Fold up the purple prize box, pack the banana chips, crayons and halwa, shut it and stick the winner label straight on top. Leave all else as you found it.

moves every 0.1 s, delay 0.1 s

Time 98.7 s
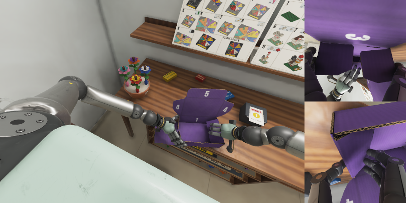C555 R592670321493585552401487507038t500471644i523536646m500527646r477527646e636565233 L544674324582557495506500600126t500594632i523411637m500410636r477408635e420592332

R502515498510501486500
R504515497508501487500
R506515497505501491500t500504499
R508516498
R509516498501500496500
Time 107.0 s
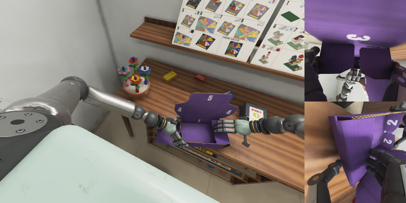C555 R597668320440576525422437505055t500462645i523538646m500535647r477533646e633564240 L545674322582557494507500600126t500589635i523416640m500417640r477412637e421592332

R499499499500500499500t500506499i500497500m500497500 Lm500504502r500505503
R497498499500501497500i500497500r500498500
R496497499501501495500t500506500i500496501m500497500r500498500
R496497498501501495500r500497500
R496498498501501495500i500497500m500497500 Lr500504502
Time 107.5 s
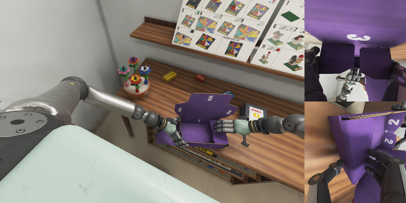C555 R597668320444579526420441505049t500465644i523536646m500532647r477530646e633563240 L545673322582557494507500600126t500589635i523416640m500417640r477414639e421592332

R496498498501501495500t500505499i500496499r500497499e501494500
R496498498502502494500t500506499i500496499m500497499 Lr500505502
R496500498504502491500r500498500
R497502498505503488500 Lr500504502
R497502498506503487500t500506499m500499500
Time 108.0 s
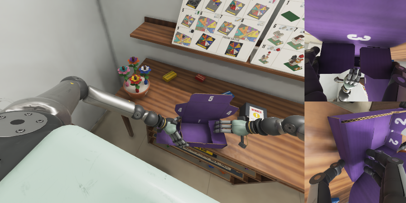C555 R595667320454584530413451506043t500467645i523533646m500528646r477527646e635560237 L545673322582557494507500600126t500589636i523416640m500417640r477416639e421592332

R496502498506503486500i500498500m500499500r500498500
R497503499506503486500i500497500m500498500 Lr500504502
R497503499507503487500
R497504498507502488500t500505499
R498505498507501489500m500499500r500499500
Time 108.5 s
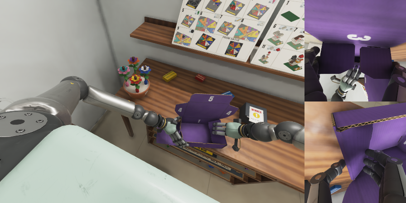C555 R595669320478588542404473507039t500470644i523531646m500527646r477525646e636560234 L545673322582557494507500600126t500589636i523416640m500417640r477416639e421592332

R498506499507501490500t500505499i500498500m500498500r500498500
R498507499508501489500t500506499i500497500e498507503
R498508499508501489500t500506499i500496500m500498500r500497500e498509502
R498507499508501490500t500507499i500495500m500497500e497516499
R498507499508501490500t500508499i500495500m500497500r500497500
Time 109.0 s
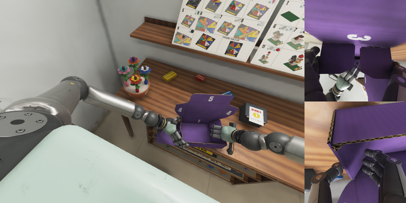C555 R595672320496584554401492506034t500472644i523529646m500524646r477523646e635563234 L545674322582557494507500600126t500589636i523416640m500417641r477416639e421592332

R498507499507501491500t500509498m500496499r500497499
R499505499t500510498i500495499m500496499r500496499
R501503498t500511497i500495499m500496499r500496499e500507495
R502501498501499501500i500495499m500497500r500496499
R502501498501499502500t500511497i500493499m500496500r500496499
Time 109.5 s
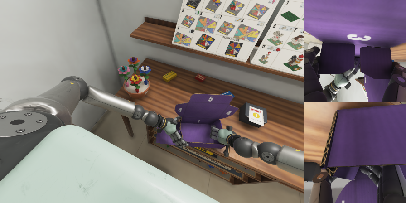C555 R596674320507579561400503508025t500477644i523525646m500520645r477519645e635568232 L545673322582557494507500600126t500589636i523416640m500417641r477416639e421592332

R502501498501500502500i500492499m500496500r500496500
R501501499t500511497i500492498m500495499r500496499
R500501499t500511497i500492499m500494499r500496500
Rt500511496i500493498m500493498r500496499
Rt500512496i500493499m500493498r500495499
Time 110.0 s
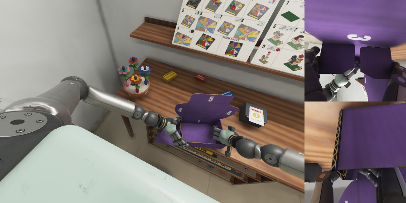C555 R597674320505578563400500508014t500483642i523519645m500515645r477513644e635569230 L545673322582557494507500600126t500589636i523416640m500417641r477416639e421592332

Rt500512496i500494499m500493498r500495499
R498500498t500513496i500495499m500493498r500495499
Rt500514495i500496499m500493498r500495499
R498500499t500514495i500496499m500492498r500493498
Rt500515494i500495499m500491497r500492497
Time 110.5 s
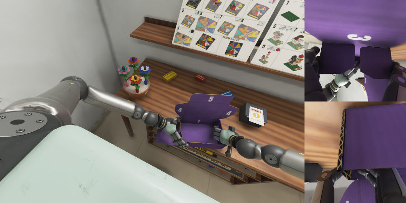C555 R598674320505578563400500508007t500486642i523514644m500511644r477510644e635569230 L545673322582557494507500600126t500589636i523416640m500417641r477416639e421592332

R498500499t500516494i500495499r500491497
R498500499500499501500t500517493i500495499m500490496r500490496
R499500499500499503500t500518492i500494499m500489496
R499499499501500505500t500518491i500494498m500488495r500488495
R499499499501500506500t500519491i500494498r500487495
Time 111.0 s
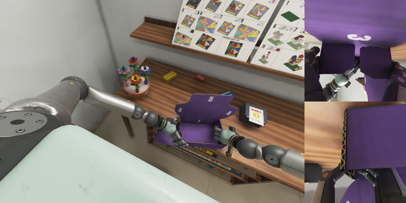C555 R598674320503578563400499507005t500487643i523512645m500510645r477510645e636569229 L545673322582557494507500600126t500589636i523416640m500417641r477416639e421592332

R499498499500500506500t500520490i500494497m500487494r500486494
R499498500500500506500t500521490i500494498r500485493
R499498500501500505500
hold
R498498500500500502500m500486494r500483492
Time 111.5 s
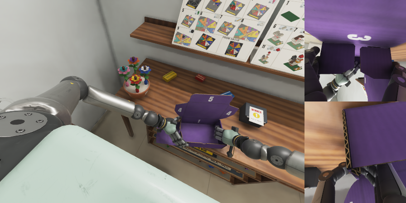C555 R598674319496577563401490507004t500488643i523510645m500510645r477510646e636568226 L545673322582557494507500600126t500589636i523416640m500417641r477416639e421592332

hold
R498499500
R498499500500501500500
R498500499500501497500
R498500499500500494500i500497499r500482491
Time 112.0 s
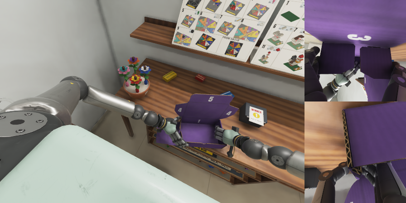C555 R598674320497578563401490507004t500488643i523510645m500510645r477510646e636568226 L545673322582557494507500600126t500589636i523416640m500417641r477416639e421592332

R498501499500500493500
R498501499500501493500
R498502499499501493500
R498503498499501492500
R498503498500501492500
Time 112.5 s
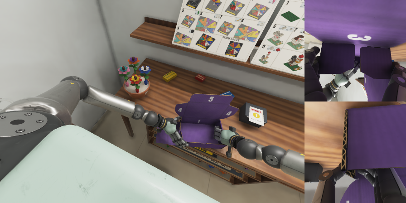C555 R598674319508578562400504508003t500488643i523511645m500509645r477508645e635570230 L545673322582557494507500600126t500589636i523416640m500417641r477416639e421592332

R499504498499500492500
R499505497499500492500e495503513
R499505497499501493500
Rt500520490i500494498m500487494r500486493
hold
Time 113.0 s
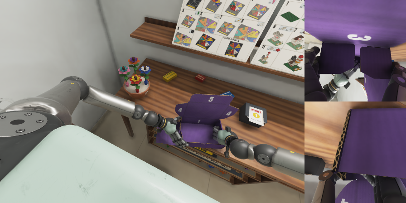C555 R598675320518576562402516509003t500488643i523512645m500509645r477507644e634570234 L545674322582557494508500600126t500589636i523416640m500417641r477416639e422593332

hold
R501503497500500503500
R503501497500500506500
R504499496500500507500
R504498497501500507500 Lt500497502m500502501r500503502
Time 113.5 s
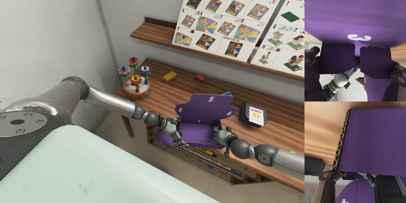C555 R599674319514577562401511509003t500488643i523511645m500509645r477507644e635570231 L546674322582557494508500600126t500589636i523416640m500417641r477416639e422592332

R502498499501500505500 Lt500499500m500501500r500501500
R501498499r500485491 L499500499t500501500m500499500r500499500
Lt500501499i500499499m500498499r500499499
Lt500501499i500498499m500498499r500498499
Lt500501498i500498498m500498498
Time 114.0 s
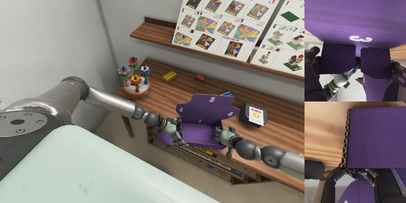C555 R599674318510578562401505509003t500488643i523511645m500509645r477508644e636569229 L545674322582557494507500600126t500590635i523416639m500417640r477415639e421593332

Lt500504497i500496498m500496498r500496498
Lt500509493i500490495m500489494r500490495
Ri500495499m500486493 Lt500510492i500487493m500484491r500486492
Lt500508493i500487492m500486491r500488492
Lt500505495r500492495
